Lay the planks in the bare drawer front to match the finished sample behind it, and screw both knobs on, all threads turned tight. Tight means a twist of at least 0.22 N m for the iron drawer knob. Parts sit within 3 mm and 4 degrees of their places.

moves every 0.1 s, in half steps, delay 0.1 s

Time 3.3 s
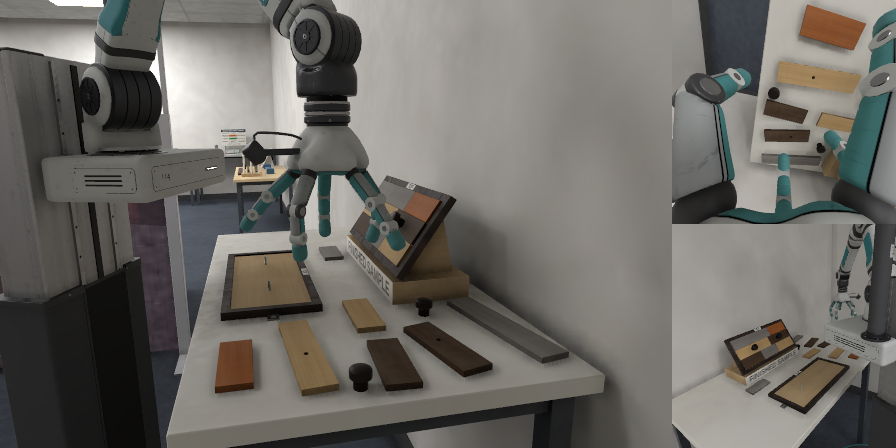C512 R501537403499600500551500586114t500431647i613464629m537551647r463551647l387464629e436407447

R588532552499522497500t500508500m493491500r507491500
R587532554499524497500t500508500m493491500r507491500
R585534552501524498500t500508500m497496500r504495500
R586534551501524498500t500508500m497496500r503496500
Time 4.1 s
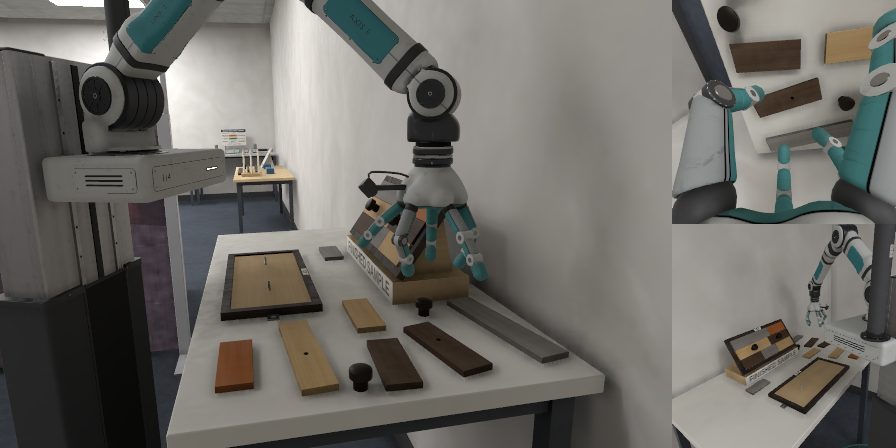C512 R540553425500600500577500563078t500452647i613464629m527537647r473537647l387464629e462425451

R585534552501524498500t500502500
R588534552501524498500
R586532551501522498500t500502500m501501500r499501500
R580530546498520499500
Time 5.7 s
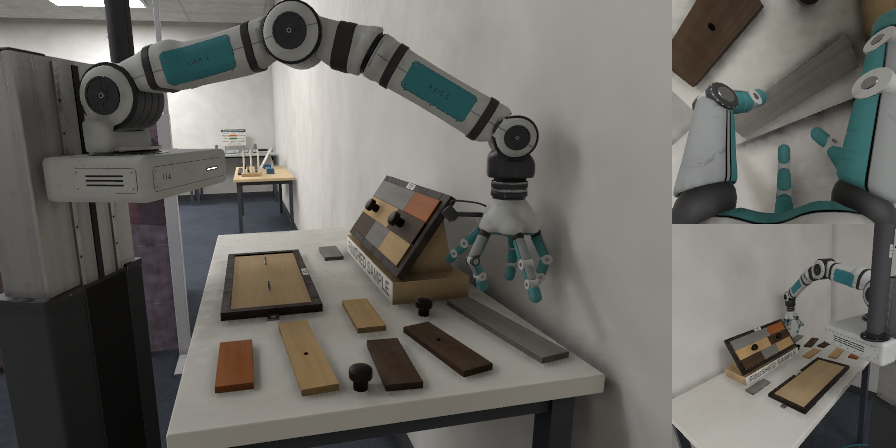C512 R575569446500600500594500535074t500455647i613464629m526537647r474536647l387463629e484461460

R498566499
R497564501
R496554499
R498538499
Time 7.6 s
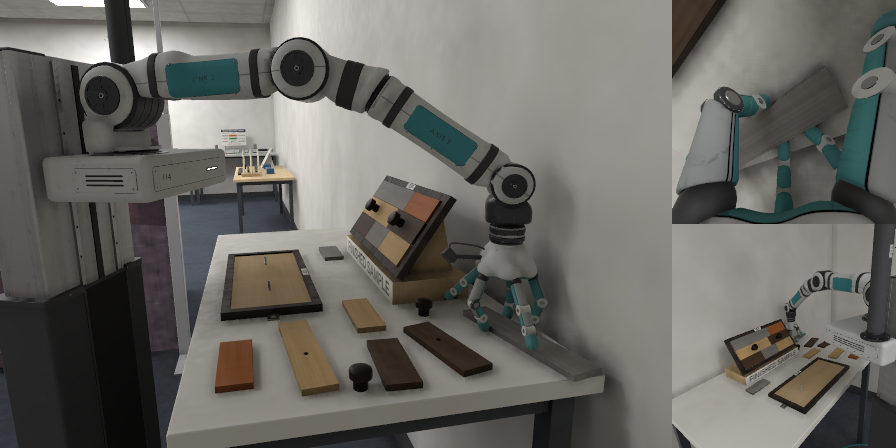C512 R575588446500600500594500535059t500463647i611464631m522530646r478531646l389464631e487475460

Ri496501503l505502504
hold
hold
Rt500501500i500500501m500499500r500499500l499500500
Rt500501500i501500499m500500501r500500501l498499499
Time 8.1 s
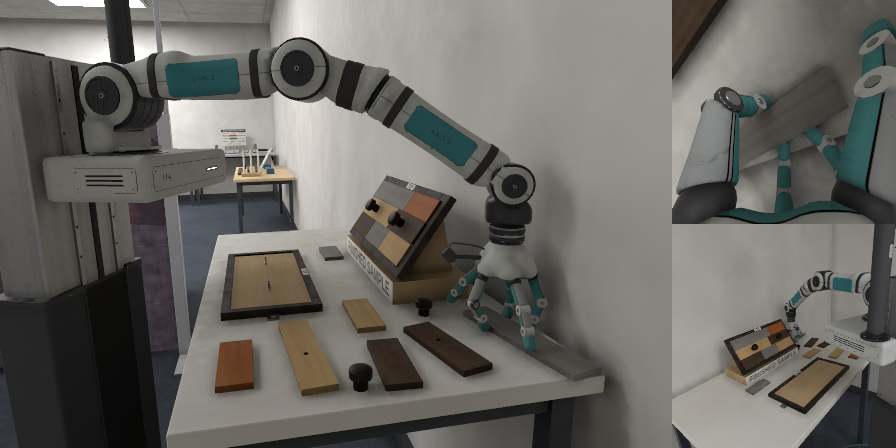C512 R575588446500600500594500535059t500463647i607465634m522530646r478531646l394466634e487475460

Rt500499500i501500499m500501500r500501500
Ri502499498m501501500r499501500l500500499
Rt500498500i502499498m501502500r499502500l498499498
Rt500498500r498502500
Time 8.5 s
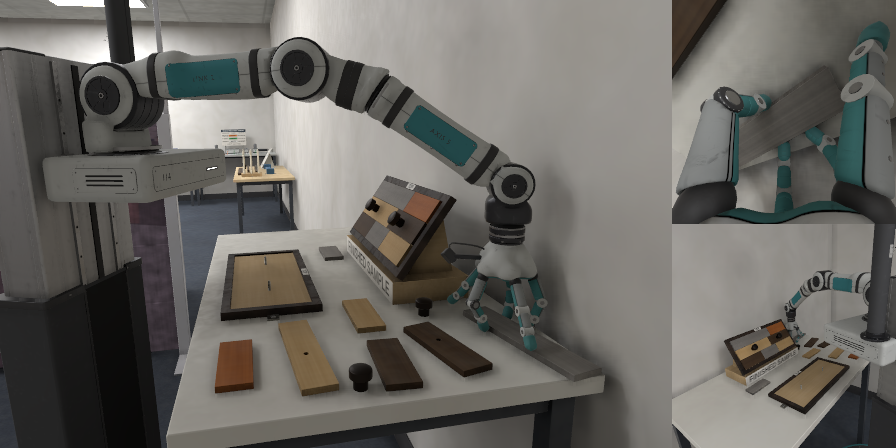C512 R575588446500600500594500535060t500462646i606465635m522531646r478531646l392465633e487475460

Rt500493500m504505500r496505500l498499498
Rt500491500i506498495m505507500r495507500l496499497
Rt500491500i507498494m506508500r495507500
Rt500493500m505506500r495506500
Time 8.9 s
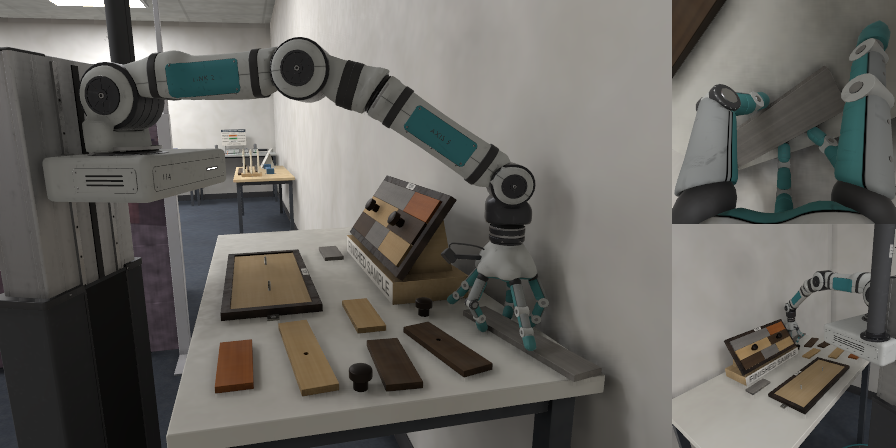C512 R575588446500600500594500535069t500457646i606465635m524534646r475535646l392465634e487475460

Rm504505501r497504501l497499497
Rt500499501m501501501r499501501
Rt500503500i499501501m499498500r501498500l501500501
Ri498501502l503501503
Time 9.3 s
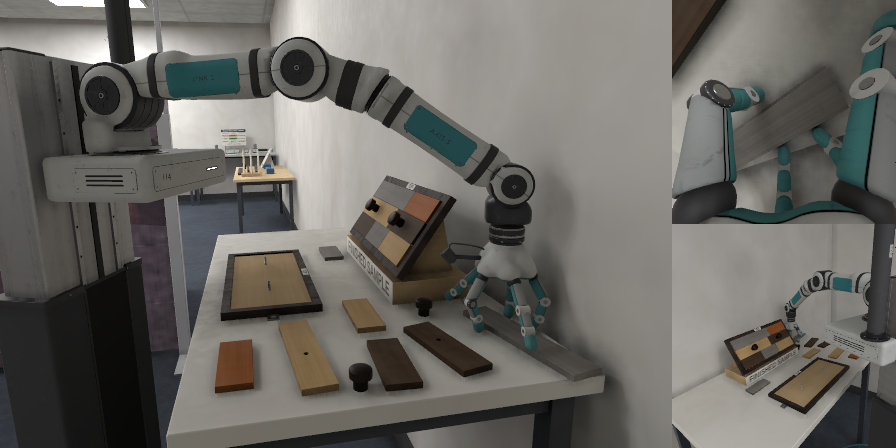C512 R575588446500600500594500535081t500451646i612463629m528539646r472539646l388464630e487475460

Ri497501502l504501503
R496492499i498501502l502501502
R496476499i497501502r501499500
R498452499t500501500i496501503m499499500r501499500l502501502
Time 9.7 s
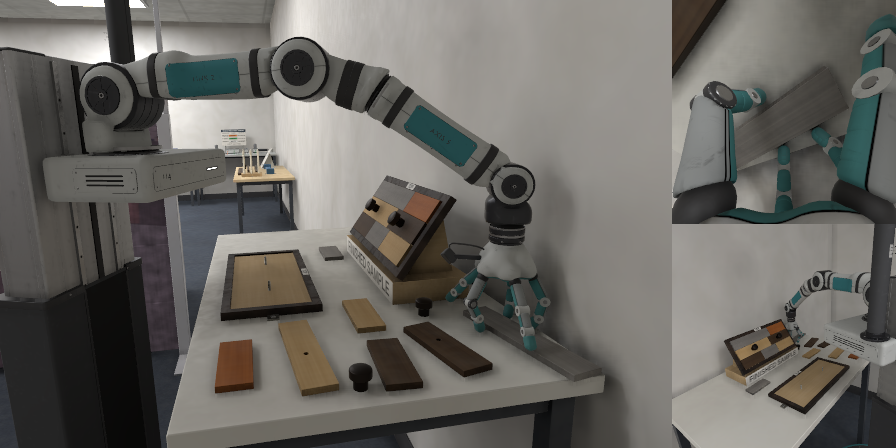C512 R575588446500600500594500535076t500454646i610464632m527537646r473537646l392465633e487475460

R498432499t500501500i497501502r501499500l501500500
R496422492t500500501i505498495m500500501r500500501l496499496
R495422482t500502500i504499497m499499500r501499500l497499497
R496438463t500500501i506498495m500500501l495498496
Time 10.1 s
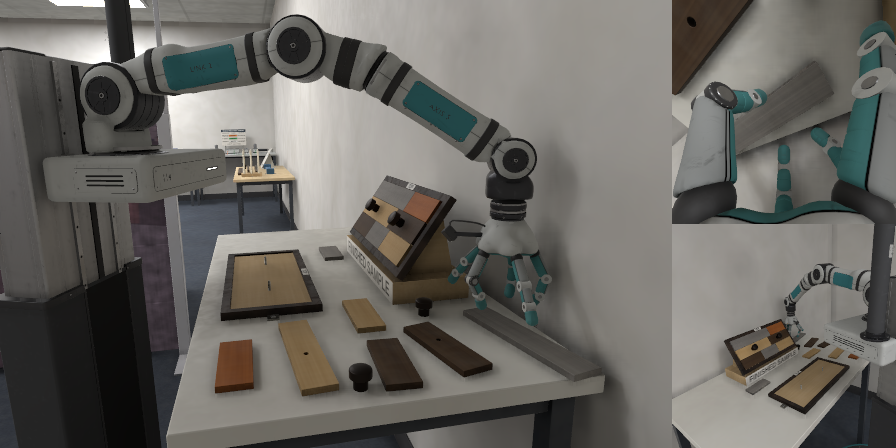C512 R575575446500600500594500535074t500455646i607465634m526536646r473537646l392465633e485465460

R497466440
R496488435t500499500
R495496461r500500501
hold
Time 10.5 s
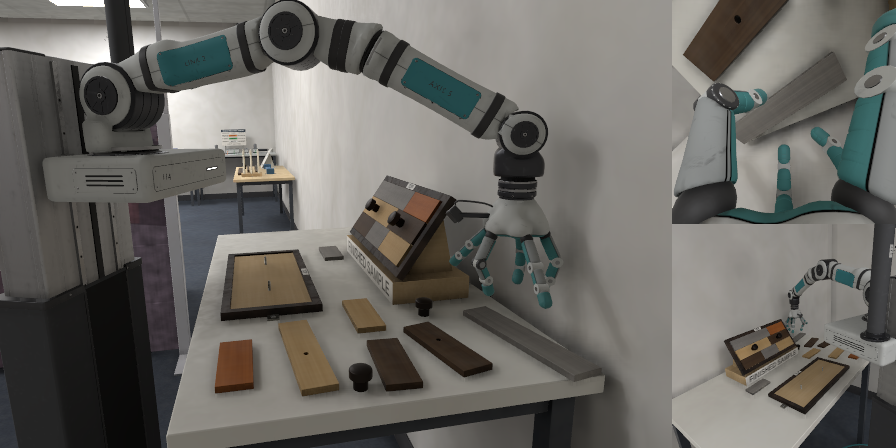C512 R575567435500600500594500535074t500455647i613463629m527536647r474536646l387463629e484462455

hold
R503518499m500501500r499501500
R511538498500498500500t500499500m501501500
R514554497
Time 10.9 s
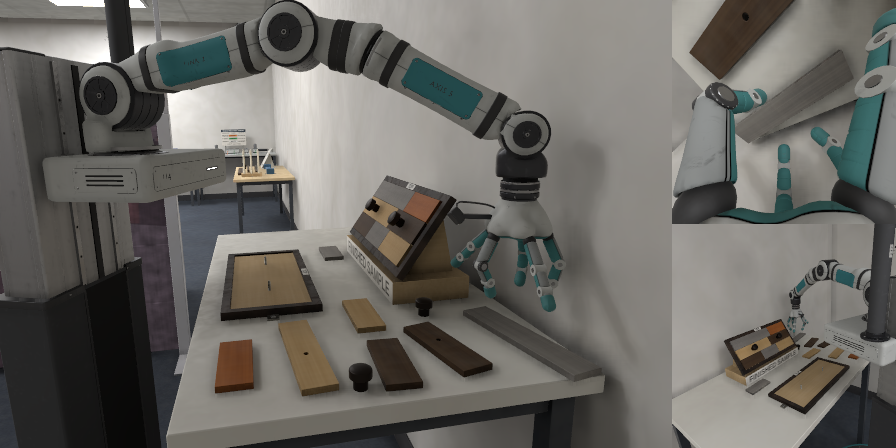C512 R575568434500600500594500535074t500455647i613463629m526537647r474536647l387463629e484463454

R516556498500498500500t500499500r499501500
R511558498t500499500m501501500
R507556497
R501546498
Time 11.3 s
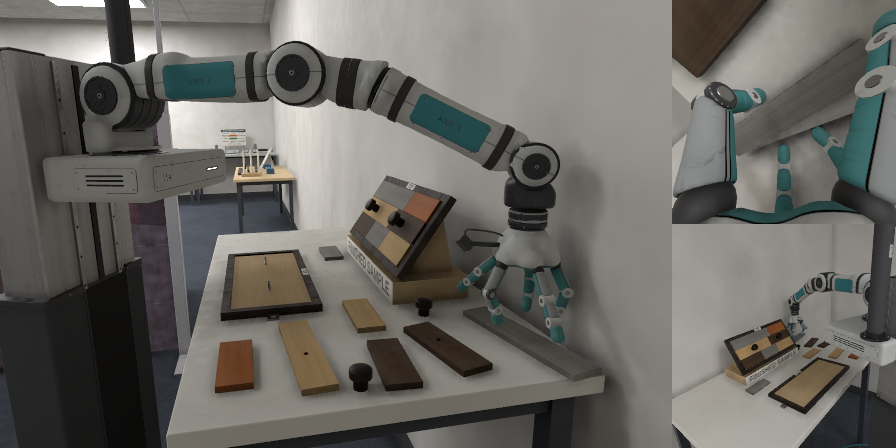C512 R579580433499600500593501536077t500454647i613463629m527537647r473537647l387463629e486480454

R498532499
R497514501
hold
Rr500501500
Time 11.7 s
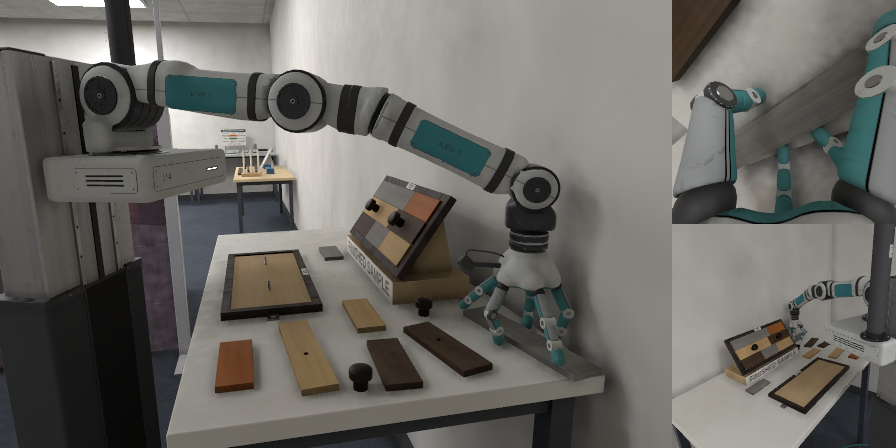C512 R579588433500600500593500536077t500453647i613463629m528538647r473537647l387463629e486489454

Rt500502500m498499500r501499500
Rt500505500m497496500r503496500
R496500499t500505500
Rt500505500m497496500r503496500
Rt500505500m497496500r503496500
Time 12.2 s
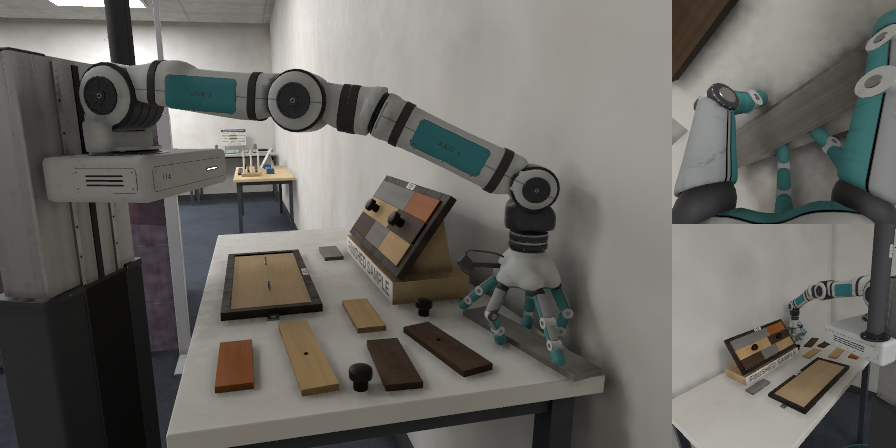C512 R580588433500600500593500536071t500457647i613463629m526535647r474535647l387463629e486488454

Rt500505500m497496500r503496500
Rt500505500m497496500r503496500
Rt500505500m497496500r503496500
Rt500501500m497496500r501500500
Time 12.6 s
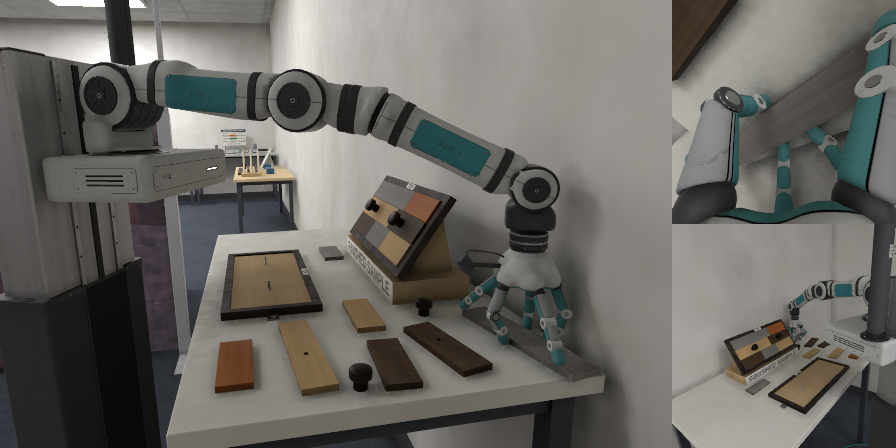C512 R580588433500600500593500536062t500463647i613463629m523532647r476532647l387463629e486488454

Rt500502499i499500501m498498499r502498499l501501501
Ri496501503l503501502
Rt500503499i495502504m499499499r501498499l504501503
Ri495502504l505502504
hold
Ri498501502m500498500r500498500
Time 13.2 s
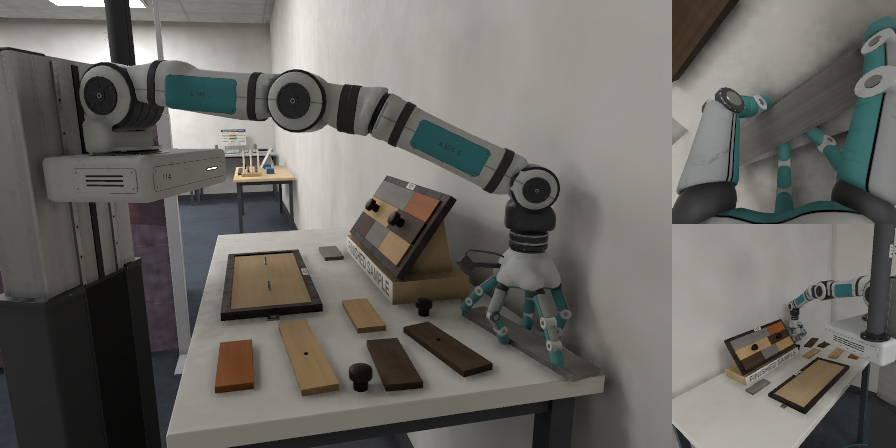C512 R579588433500600500593500536060t500464647i608465633m522531646r478532646l392465633e486489454

R496496499
R496480499
R496456499i499500501l501500501
R488430497
R474420495
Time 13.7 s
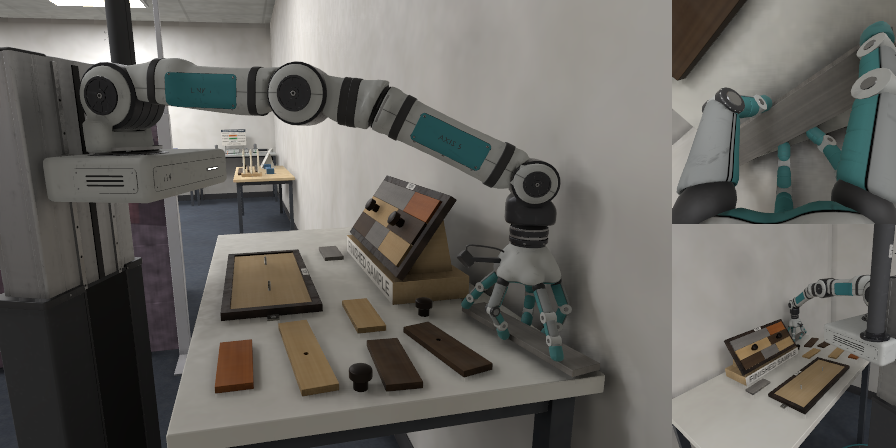C512 R579584433500600500593500536060t500464647i606466635m523531647r477531647l393466634e486484454

R460420495
R445432499500500500500
R426460503500502500500
R411488507
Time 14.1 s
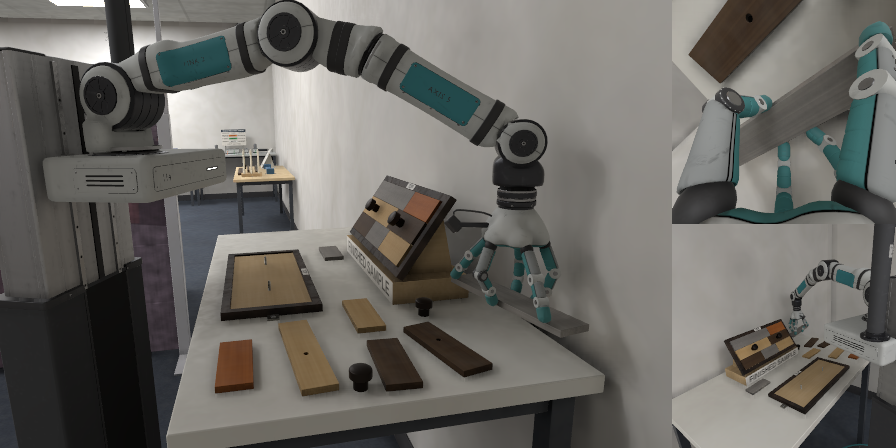C512 R572568433501600500593499536060t500464647i606466635m523531647r477531647l394466635e483459454

R400502510500502500500
R393502512500504500500
R390502520
R391504530503504499500
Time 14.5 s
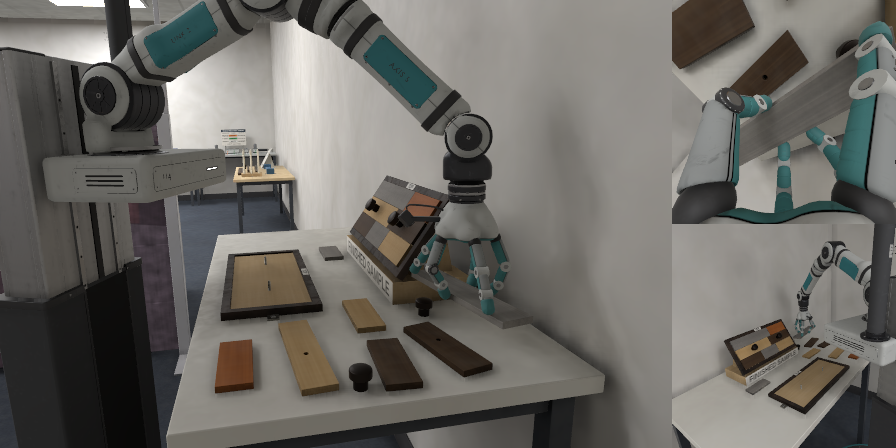C512 R551567435501600500594499534060t500464647i606466635m523531647r477531647l394466635e474439455

R395504545503504499500
R400504556500504500500
R411504568500504500500
R418504575
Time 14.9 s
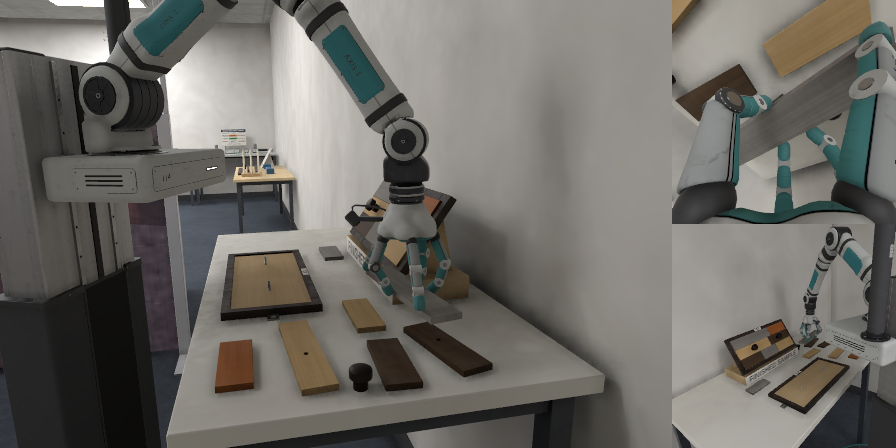C512 R529569444503600500595497531060t500464647i606466635m523531647r477531647l394466635e465426458

R425502582502502501500
R431502589503504499500
R438504593501504498500
R439504594501504498500
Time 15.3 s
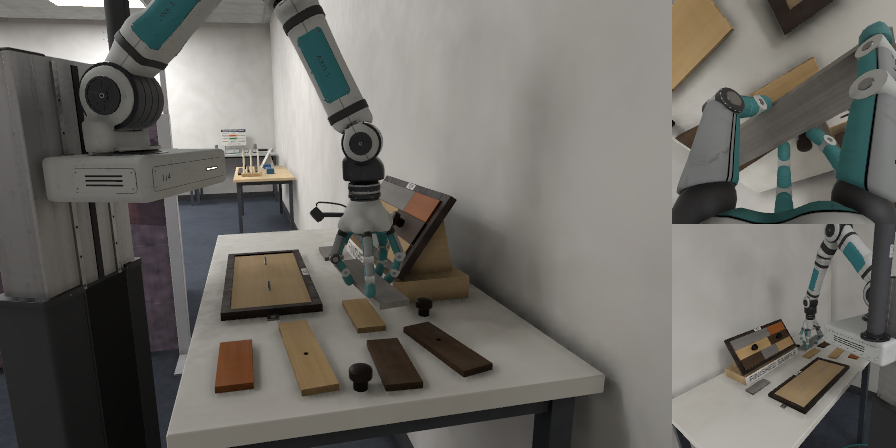C512 R513570462503600501596497529060t500464647i606466635m523531647r477531647l394466635e460419467

R439502594
R439502594503502499500
R439502594503504499500
R439504594
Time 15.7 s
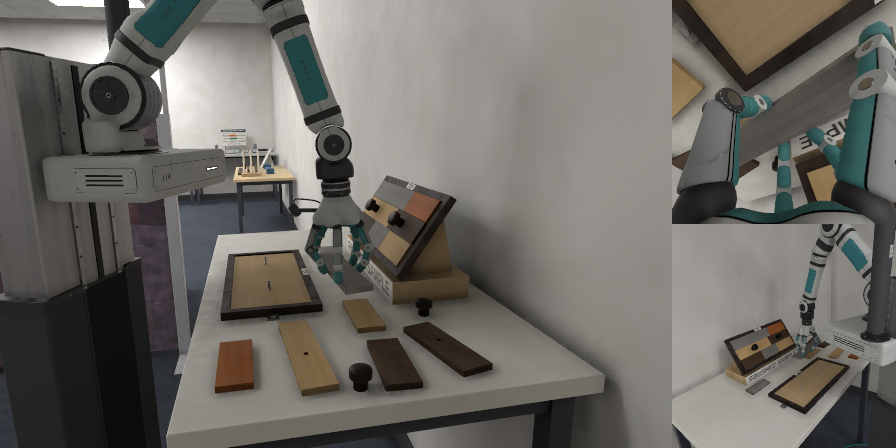C512 R501571483505600501596495526060t500464647i606466635m523531647r477531647l394466635e456415479

R441504595501504498500
R441502595
R439502594503504499500
R439504594
